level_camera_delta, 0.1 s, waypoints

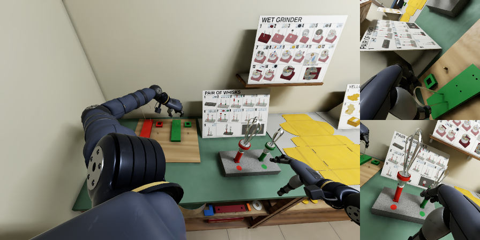R 361 491 240, -24 93 27, 18 -23 95, 96, tips 15 -12 123, 21 106 124, 4 106 125, -13 107 122, -28 104 102. L -25 556 662, 0 97 25, -100 0 -2, 27, tips 15 -18 124, 15 -76 125, 6 -44 69, -10 -40 61, -20 -39 55. Base. Head 61 42. Camera 680, 0 67 75, 100 0 0

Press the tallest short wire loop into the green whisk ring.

R500501500500501500500t500500500 L500490500500500500485t501490498i501512498m500500498r500500498l501500499 B500500500 E497500
